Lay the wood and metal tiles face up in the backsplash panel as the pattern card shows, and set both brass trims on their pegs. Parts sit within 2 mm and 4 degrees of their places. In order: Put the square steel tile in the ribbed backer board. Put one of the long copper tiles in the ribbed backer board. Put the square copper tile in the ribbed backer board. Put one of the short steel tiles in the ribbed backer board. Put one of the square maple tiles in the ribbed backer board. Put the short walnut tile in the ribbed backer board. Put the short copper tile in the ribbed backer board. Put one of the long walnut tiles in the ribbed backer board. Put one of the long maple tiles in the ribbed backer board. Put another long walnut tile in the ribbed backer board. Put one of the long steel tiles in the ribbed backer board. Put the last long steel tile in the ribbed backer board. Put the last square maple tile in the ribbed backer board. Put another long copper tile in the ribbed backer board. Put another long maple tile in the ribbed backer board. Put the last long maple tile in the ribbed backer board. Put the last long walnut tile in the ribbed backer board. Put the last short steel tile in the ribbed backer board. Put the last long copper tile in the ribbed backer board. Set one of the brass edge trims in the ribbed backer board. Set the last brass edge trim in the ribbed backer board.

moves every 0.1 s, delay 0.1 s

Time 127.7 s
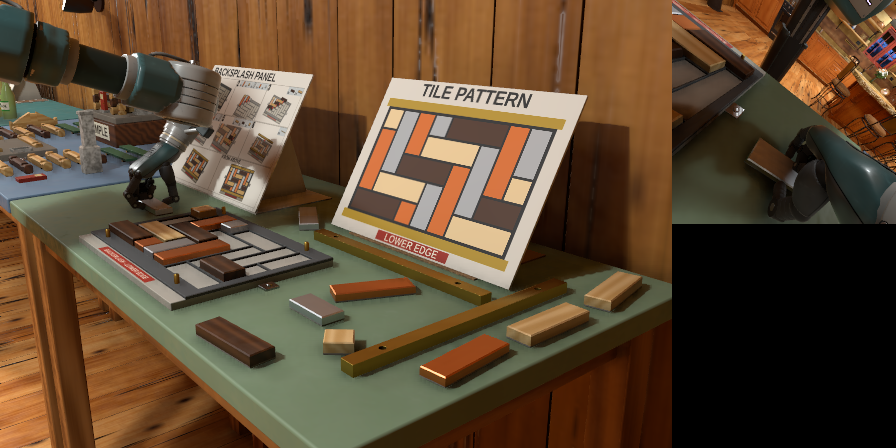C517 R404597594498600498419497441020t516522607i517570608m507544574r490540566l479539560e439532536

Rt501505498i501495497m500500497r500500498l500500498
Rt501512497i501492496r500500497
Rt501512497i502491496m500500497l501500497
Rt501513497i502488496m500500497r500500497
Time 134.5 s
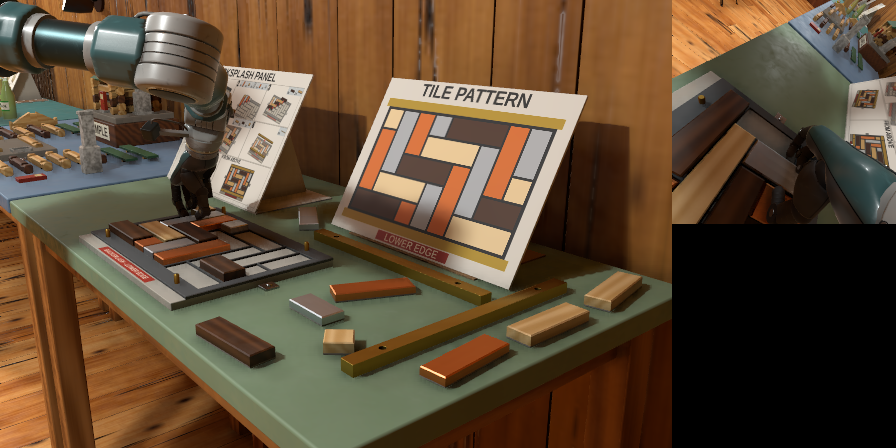C517 R434591555512598483441521578030t517515607i516575608m507545563r490543556l478541551e452513469

R503482501502513501500t500502500m500498507r500498506l501498505
R507484502502516501500t499503499m500500506r500499504
R511485503502518501500m500500505l500500502
R513488504502519500500r500500502l500500502
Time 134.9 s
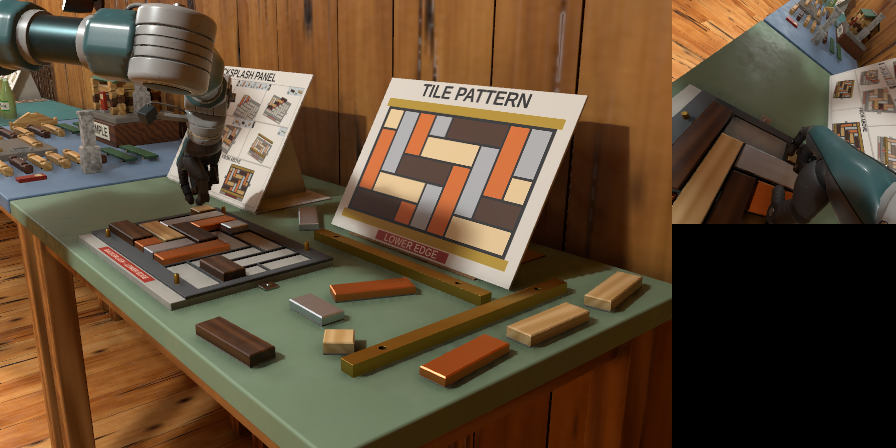C517 R437584556507598483458518589028t516517607i516576608m507543572r490541561l479539556e451510465

R515490504502519500500
R516493503502519500500r500500502
R517495503502519500500m500500501r500500502l500500502
R517496503502519500500r500500502
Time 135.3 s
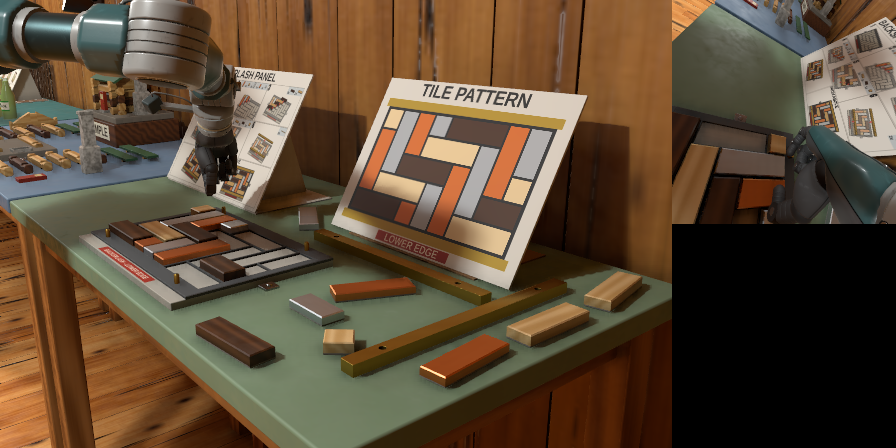C517 R444581558503599484484516597027t516517607i516576608m507543574r490540564l478539558e450509462

R517497504502519500500r500500502
R517498504502519500500l501500501
R518499504502519500500
R518499504502519499500
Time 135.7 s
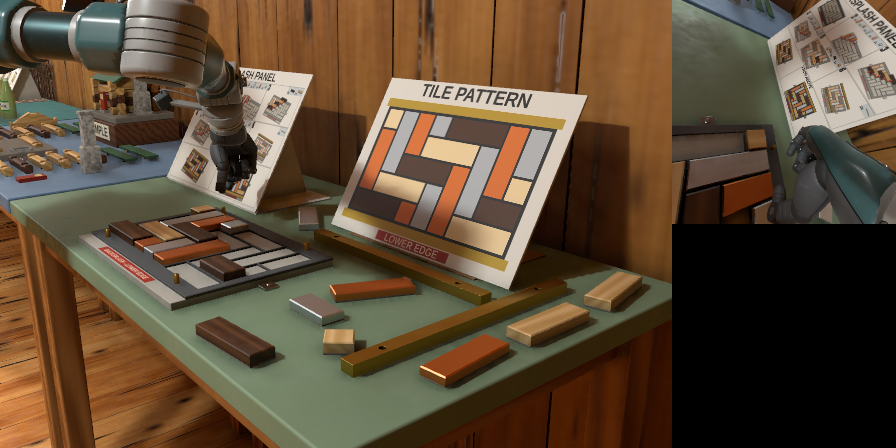C517 R451580559498599487510513599027t516517607i516576608m507543574r490540566l479539559e450508462

R517499504502519499500
R517499504502519499500
R517499504502519499500
R517500504502519498500
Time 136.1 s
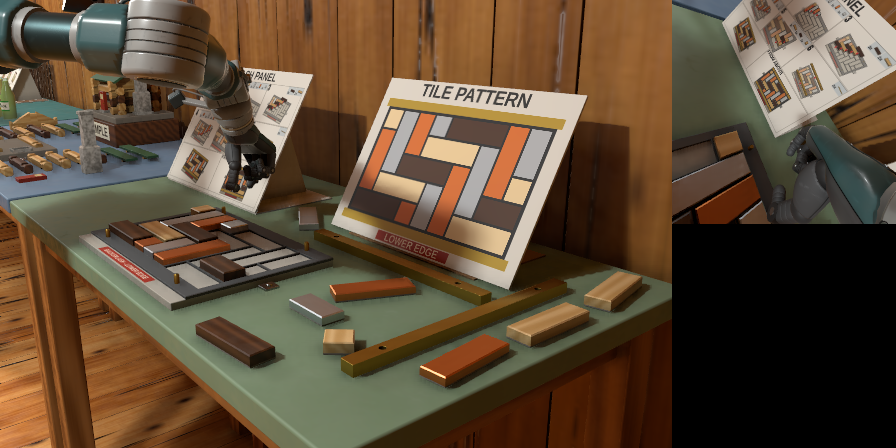C517 R459580562496599490536510593027t516517607i516576608m507543574r490540566l479539559e450509463

R517500503502519498500
R517499503502519498500
R517499504502519499500
R517499504502519498500e504501509
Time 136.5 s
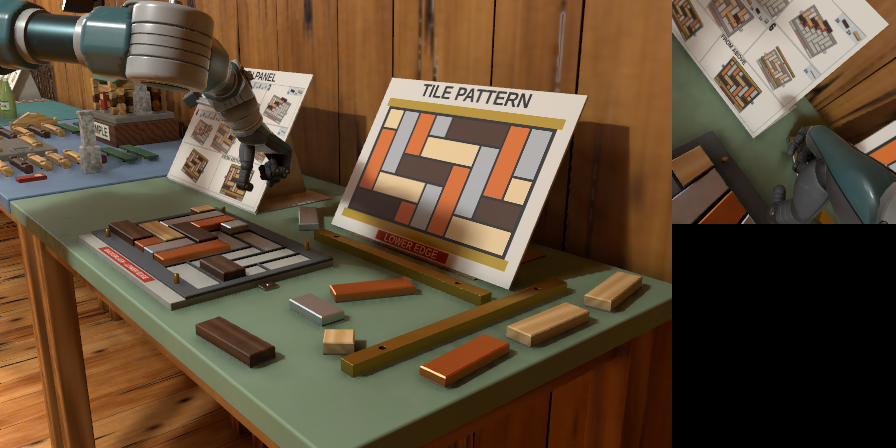C517 R466580563496600494560507580027t516517607i516576608m507543574r490540566l479539559e451510465

R517500504501519498500
R517499504501519498500
R516501504501519498500
R517501503501519498500
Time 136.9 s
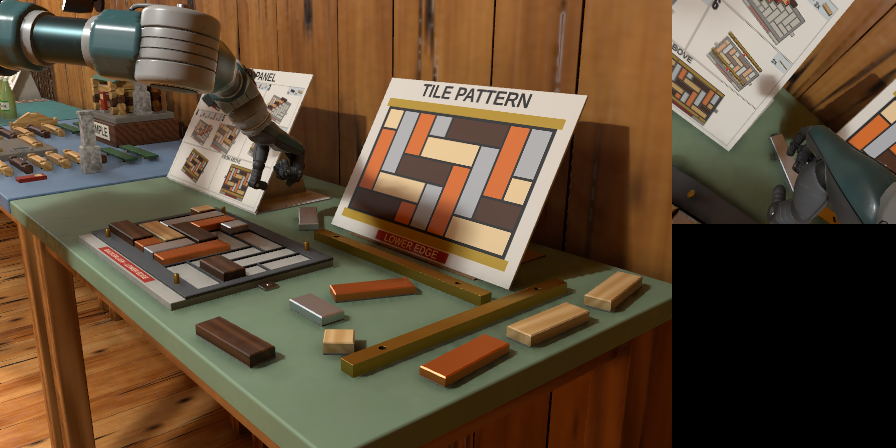C517 R474581565497600497579504561027t516517607i516576608m507543574r490540566l479539559e452512470

R517502503501519498500
R516503504501519497500
R515505504501519497500
R514508504500519497500
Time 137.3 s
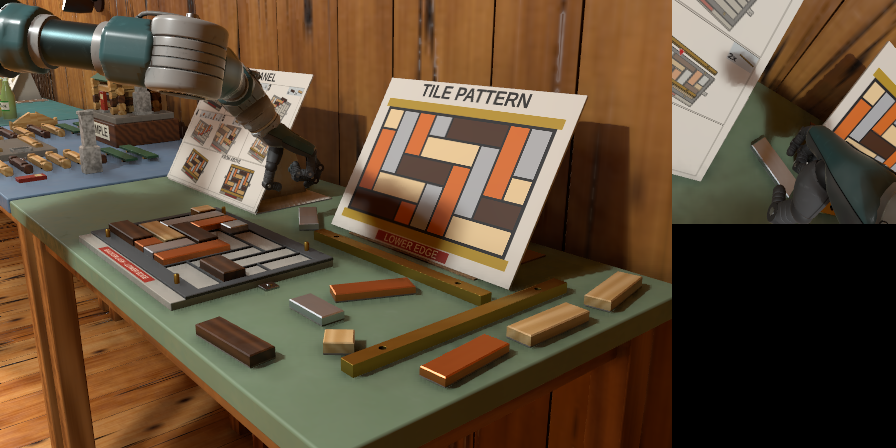C517 R481582567500600499593501537027t516517607i516576608m507543574r490540566l479539559e454515476

R513510503500519498500
R509511502500517498500
R506511501500514498500
R502509500500510498500
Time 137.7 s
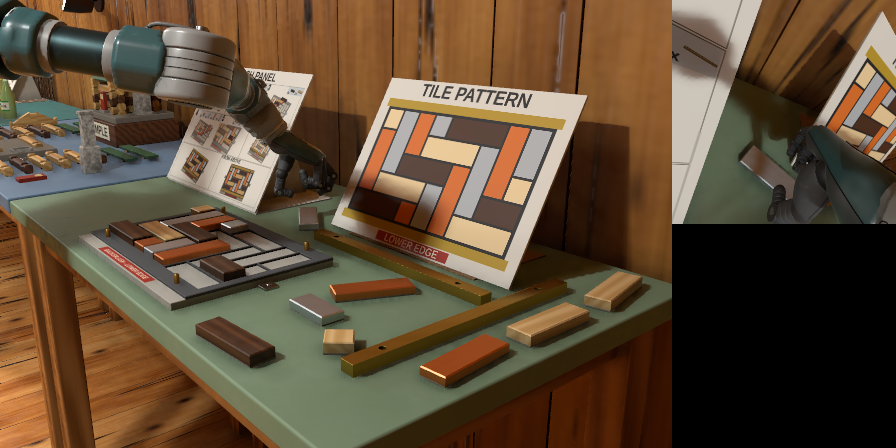C517 R486587568502600500599498514027t516517607i516576608m507543574r490540566l479539559e454518483

R500506499500507499500
R499504500500504499500
R499503500
hold
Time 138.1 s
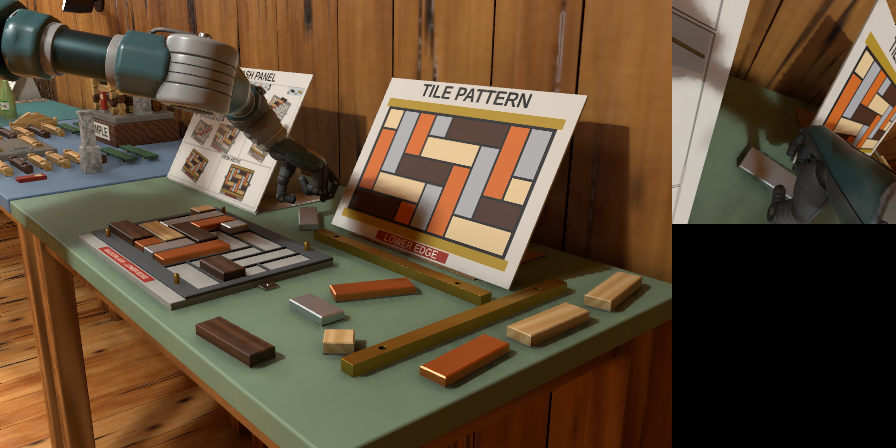C517 R486589568503600499600497507027t516517607i516576608m507543574r490540566l479539559e454520485

R499500499
hold
hold
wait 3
R499505500
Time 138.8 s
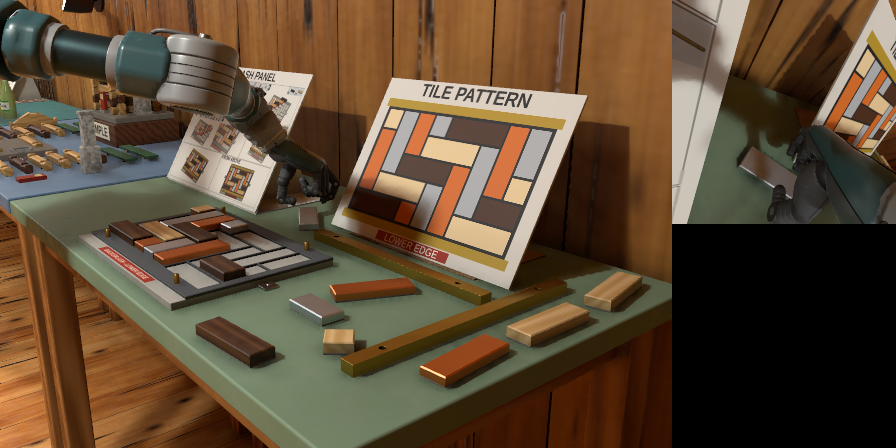C517 R486589568503600499600497508027t516517607i516576608m507543574r490540566l479539559e454520485

R499511500
R498515499
R498514499e500502504
R498511500
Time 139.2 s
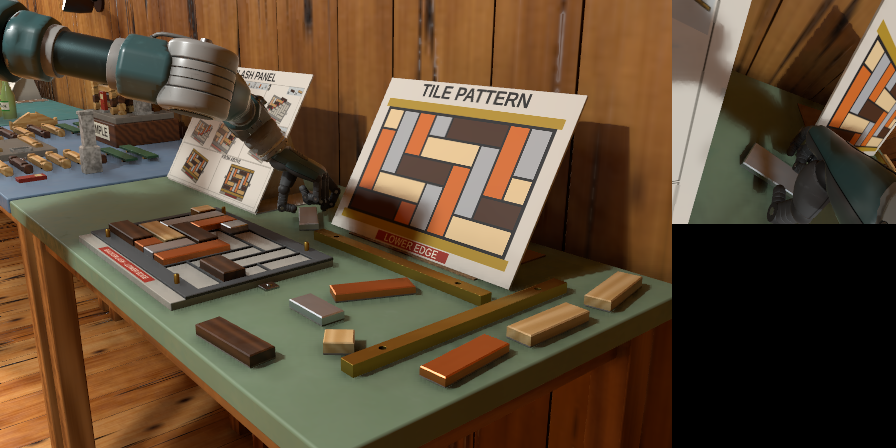C517 R486595568503600499600497508027t516517607i516576608m507543574r490540566l479539559e454522486

R499507500
hold
R499501499
hold
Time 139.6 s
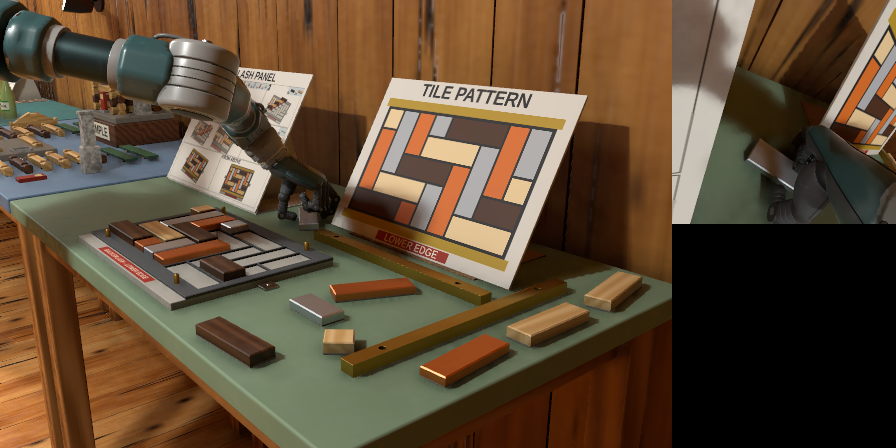C517 R486597568503600499600497507027t516517607i516576608m507543574r490540566l479539559e454522487

Rt501505500i501495500
hold
Ri500495500
Rt500502500i500495500
Rt499497500i500495500
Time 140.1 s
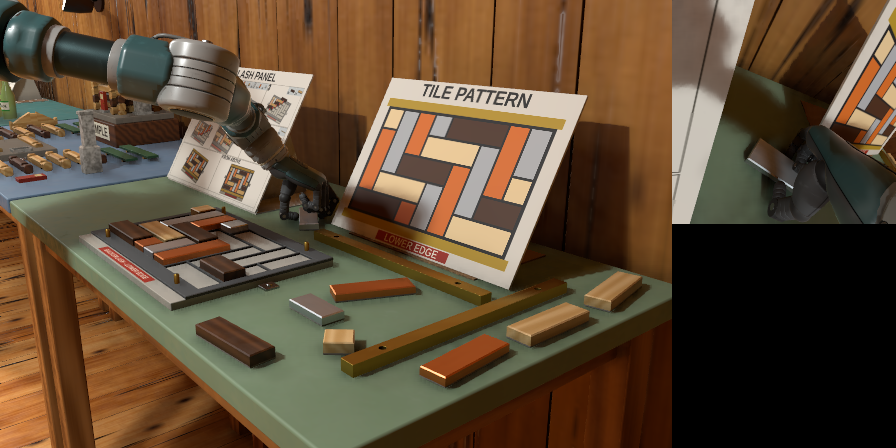C517 R486597568503600499600497508020t517522607i517571608m507543574r490540566l479539559e454522487

Rt500499499i501498499
Rt500505498i501495497m500500497r500500498l500500498
Rt501512497i502491496r500500497
Rt501512497i501490496m500500497l501500497
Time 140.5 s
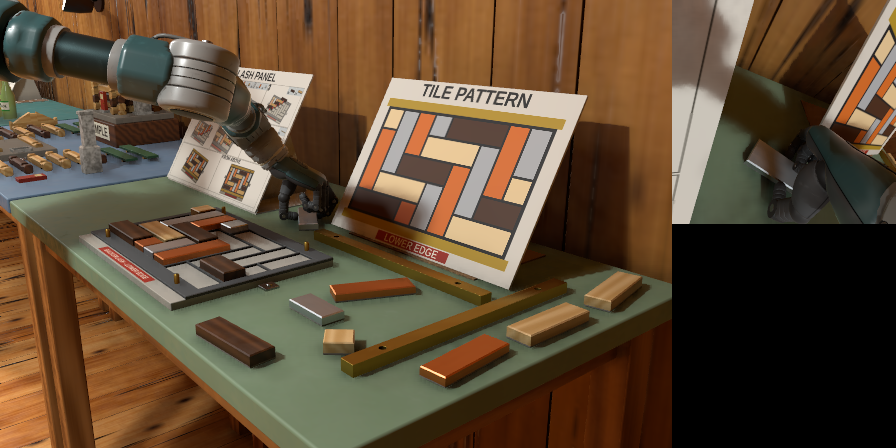C517 R486597568503600499600497508019t516522606i517569607m507543572r490540564l479539558e454522487

Rt501513496i502488495m500500497r500500497
Ri502487495m500500497r500500497l501501497
Rm500500497
Rm500500497r500500497l500500498
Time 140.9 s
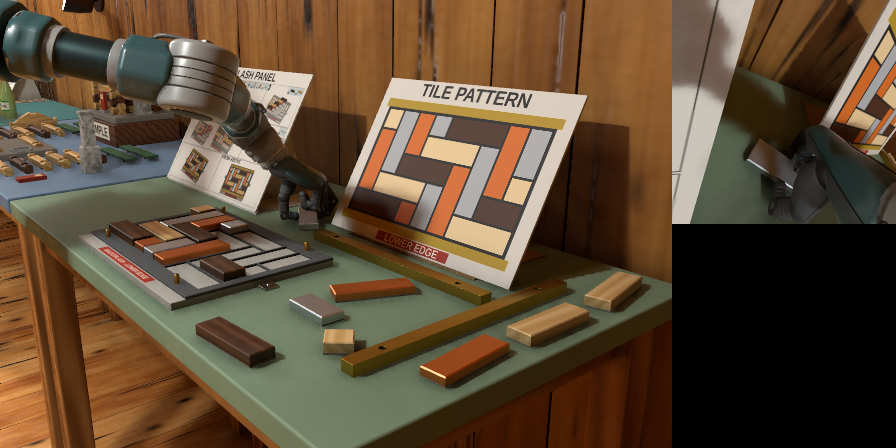C517 R486597568503600499600497508019t517523607i517569608m507543569r490540561l479540555e454522487

R499495500m500500497l500500498
R499486500
R498474498500504501500m500500497r500501498l500501498
R496464494500509502500
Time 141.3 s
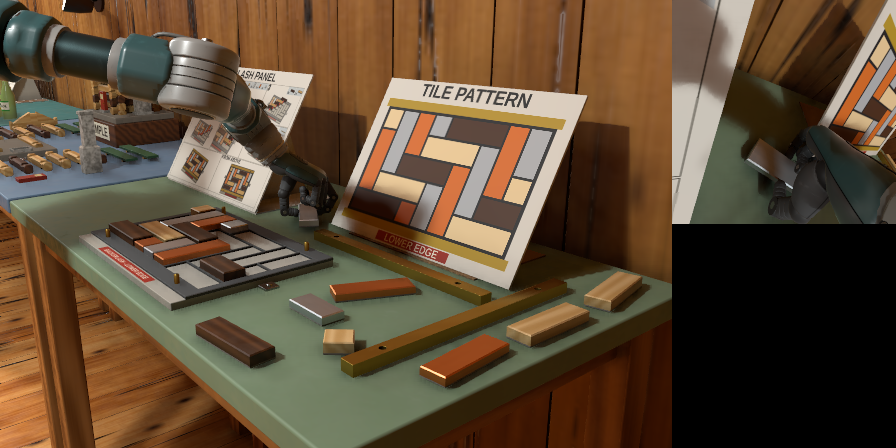C517 R486592568503600499600497506018t517523607i517569608m507543565r490541558l479540553e454520486

R491462486501514503500
R486466475501516504500m500501499r499501499l500501499
R481475465500517505500
R478485459500518505500
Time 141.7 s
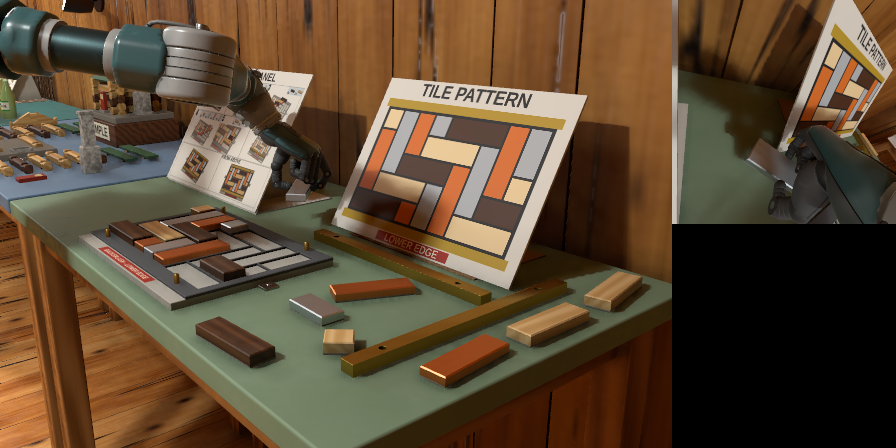C517 R482579559498600500599502485019t517523607i517569608m507544563r490542557l478541551e454516480

R477494457500518504500m500501499r500501499
R477498456501518504500
R477500455501518505500
R477500454501518505500
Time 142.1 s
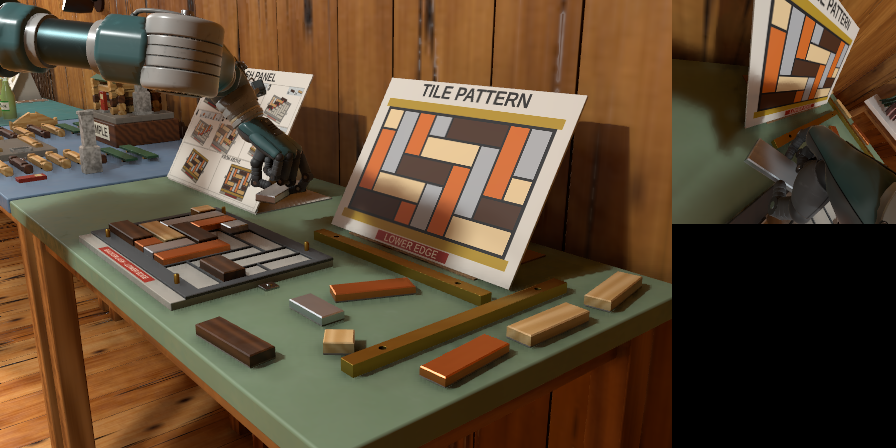C517 R473578542493600503592508461019t517523607i517569608m507545562r490542556l478541551e452511468

R476499455502518504500
R476499455502518504500
R476501455502518504500
R477504455502518504500
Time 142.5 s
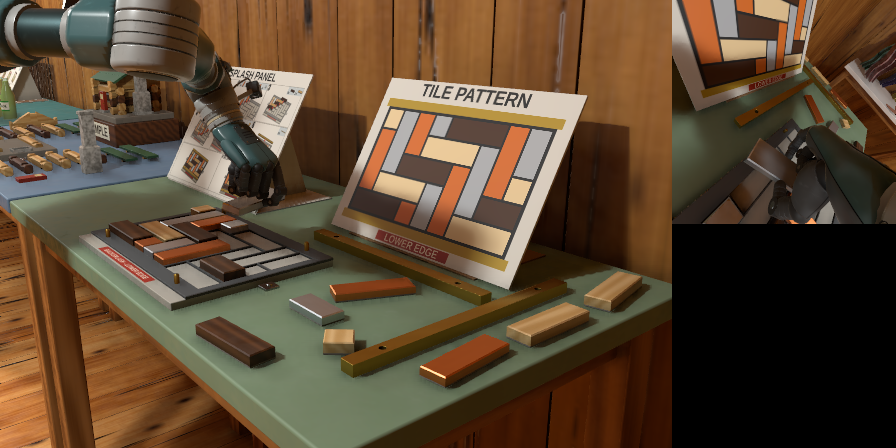C517 R464578524489599509579514440019t517523607i517569608m507545562r490542556l478541551e447504455

R479509460502517503500e484484471
R483515467502515503500
R488517478502511502500
R493516487501508502500
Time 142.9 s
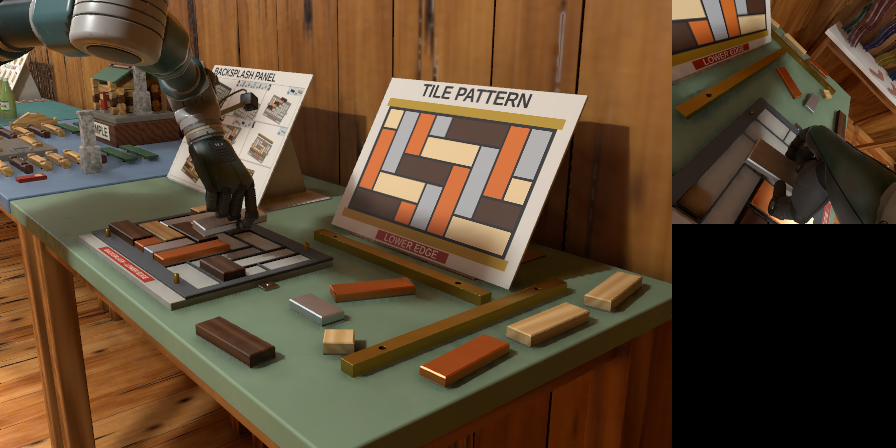C517 R458582511488598514565519426019t517523607i517569608m507545562r490542556l478541551e442500447

R496512495500505501500
R498507499
R499503500500501500500
hold
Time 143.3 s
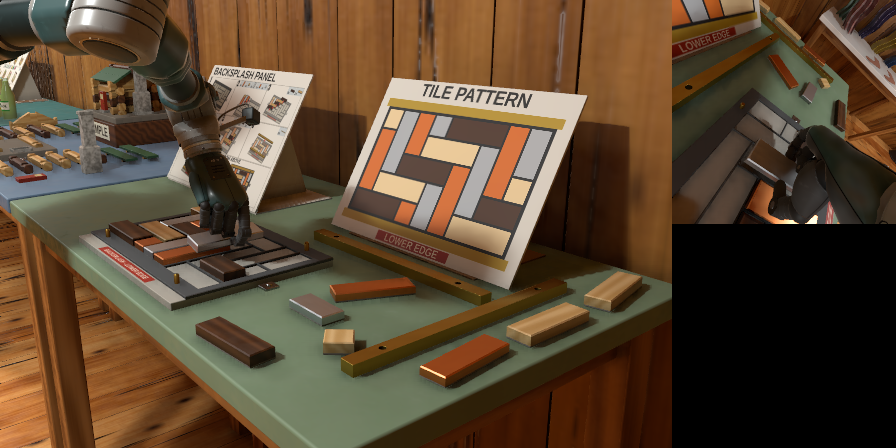C517 R457587509487598515560520423019t517523607i517569608m507545562r490542556l478541551e442499447

hold
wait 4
R499503499500499499500
R499508499499499499500
R499510499499499499500
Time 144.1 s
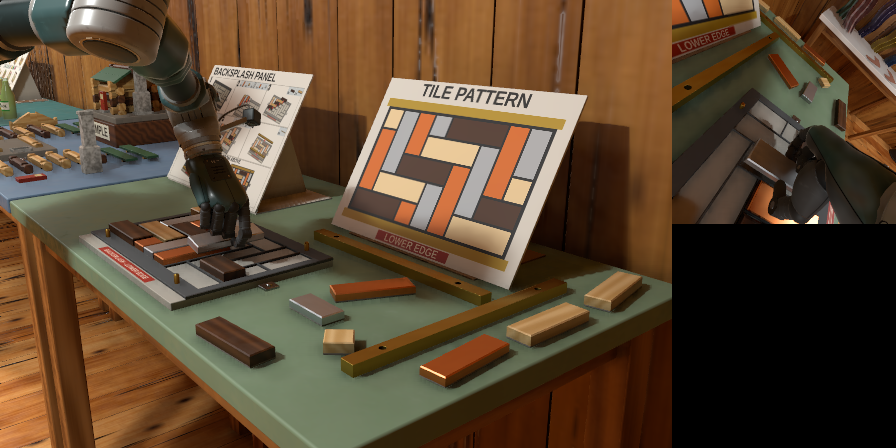C517 R457588509488598515561520423019t517523607i517569608m507545562r490542556l478541551e442500447

R500510500
R499508500
R498506500
R499504500
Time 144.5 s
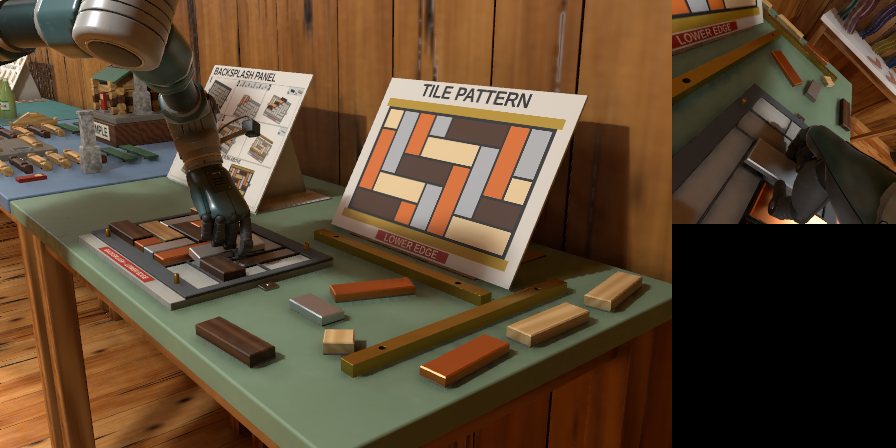C517 R457592509488598515561519423019t517523607i517569608m507545562r490542556l478541551e444501449

R499503500t501510496i502490496
Rt500503499i500496499
Rt500499500i500501500
Rt500498500
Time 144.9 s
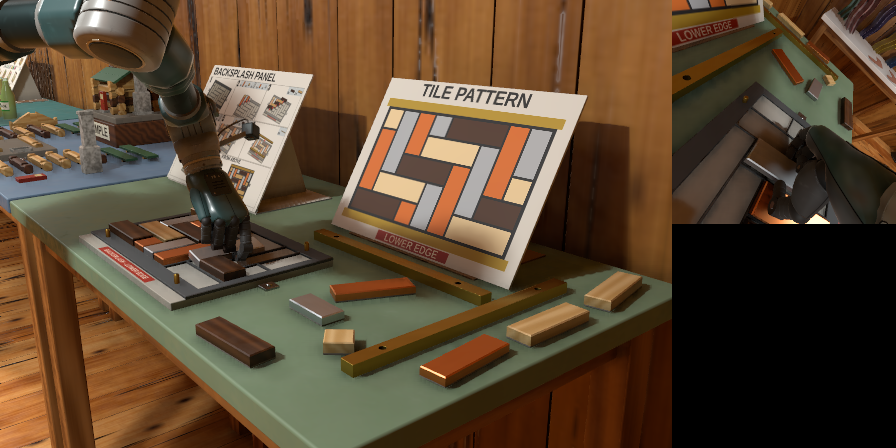C517 R457593509488598515561519423020t517523607i517569608m507545562r490542556l478541551e444501449

Rt500497500i500502500
Rt500497501i500502500
Rt498496501i500504500
Rt498496501
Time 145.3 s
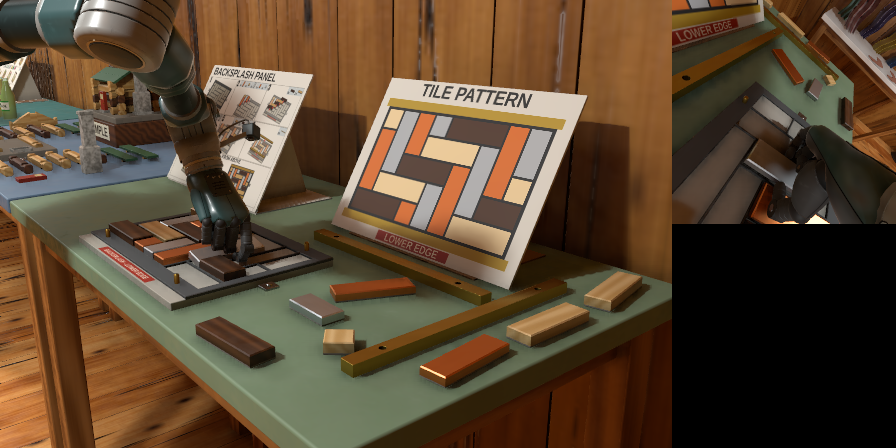C517 R457593509488598515561519423023t517520606i517572608m507545562r490542556l478541551e444501449

Rt498496501
Rt499496501
hold
Rt500497500
Rt501497500
hold
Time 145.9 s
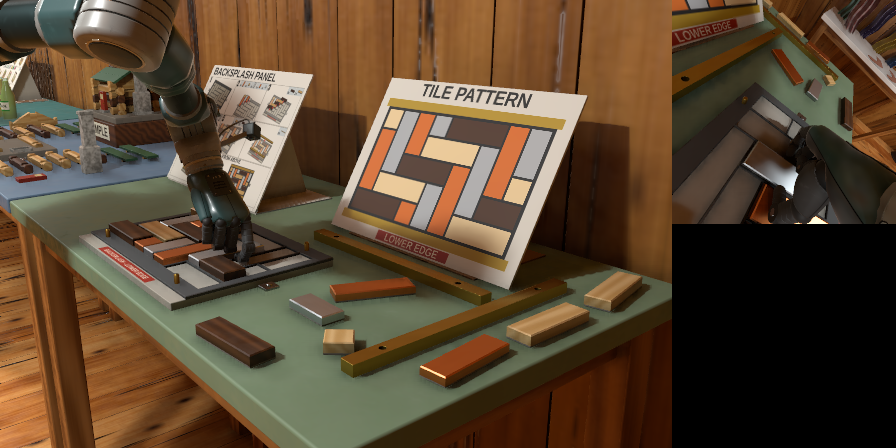C517 R457593508488598515561519423028t515517607i517574608m507545562r490542556l478541551e444501449

hold
R498491500t501497500
R499480498499498500500t501496500i499502499m500499503r500499502l500499501
R505470490498494499500t501500500m500499506r500497503l501497503
R511468479498489498500t500502499r500498506l500498505
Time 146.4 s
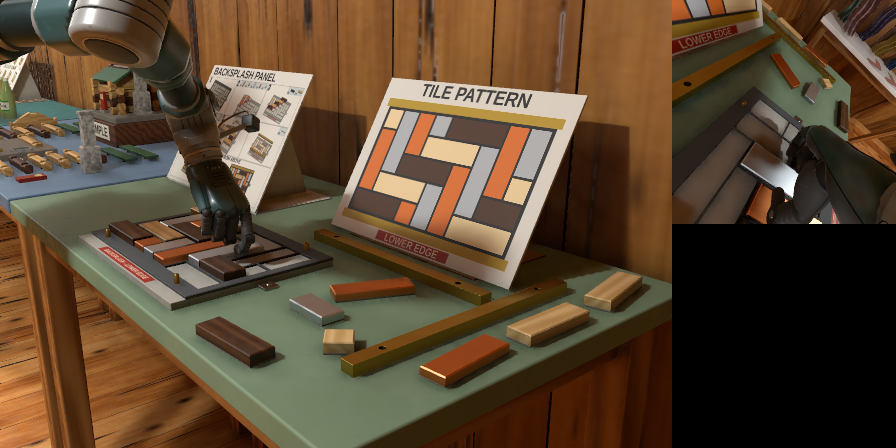C517 R458586507488598513564518425031t516514607i516576607m507544565r490541558l478540552e441498446

R520474465498486497500t500503499m500500506r500499504
R525484456498485497500m500500506r500500503l500500502e467474469
R528493451497485497500r500500502l501501503e467476472
R529498451498485497500m500500503r500500502e469478477
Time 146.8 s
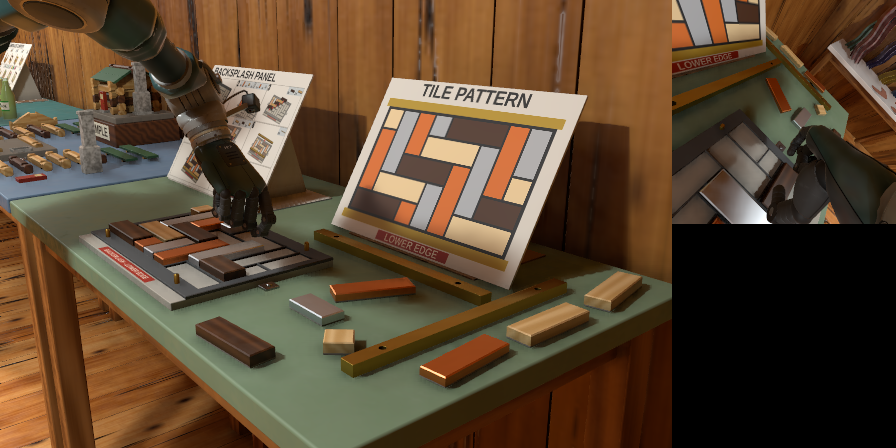C517 R468579491489599508578513439028t516517607i516576607m507544573r490540563l478539556e429488433

R529499451498485496500r500500502l501500502e472478483
R529499451498485496500r500500502l500500501e474483485
R528499450498485496500r500500502l500499501e477484489
R528499450498485496500e482488492
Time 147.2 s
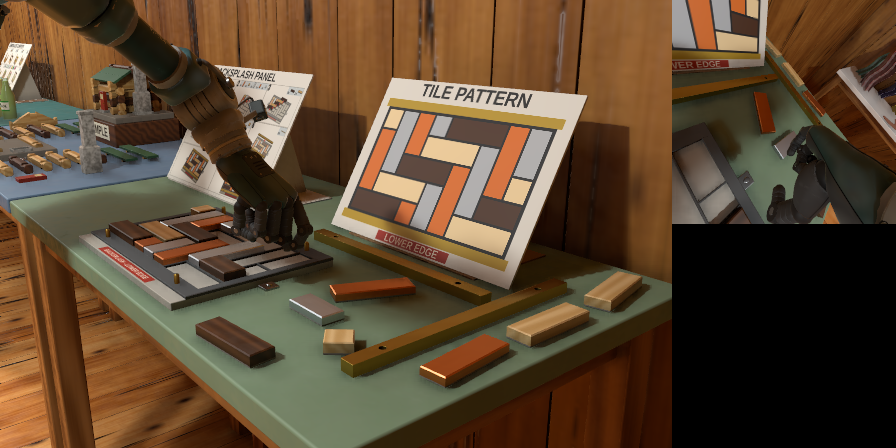C517 R481579471492600503590508457028t516517607i516576607m507544574r490540565l479539559e418480427

R528499450498485496500
R529499451499485495500
R529501451499485495500
R528504453499486495500
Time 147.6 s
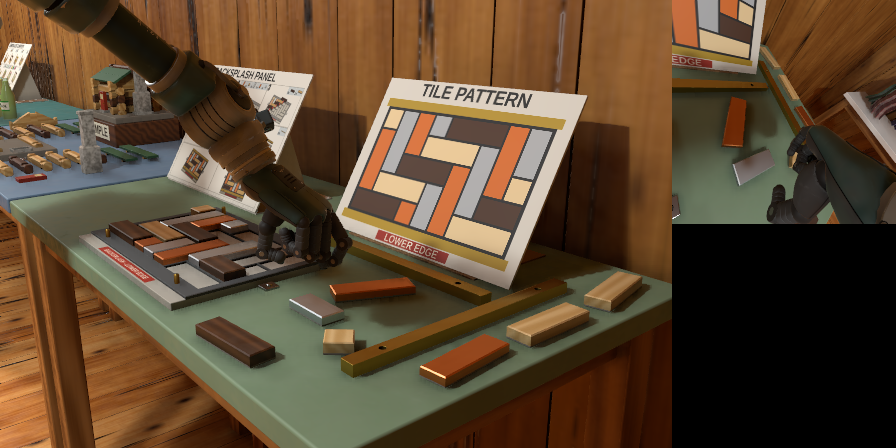C517 R493579450497600500597503477028t516517607i516576607m507544574r490540566l479539559e414476425

R524510460499487496500
R519516469499489497500
R511518482499492497500
R505516491499495498500
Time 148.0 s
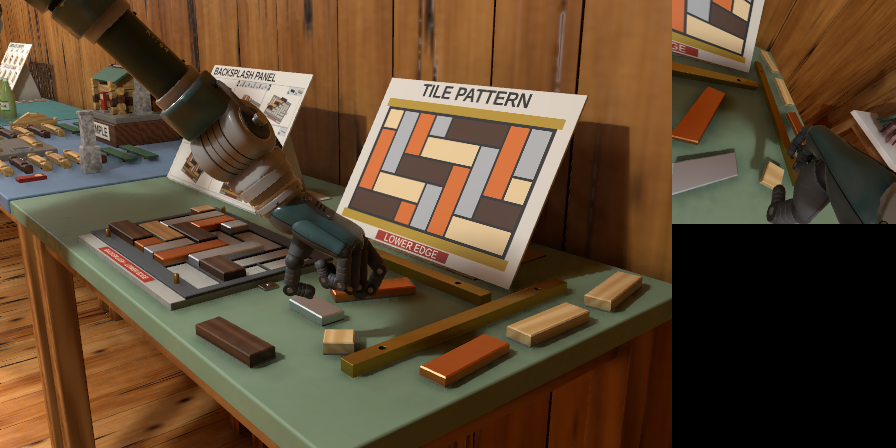C517 R501585436501600499600499493028t516517607i516576607m507544574r490540566l479539559e418478427

R501511498
R500506500500499499500
R499503502
hold
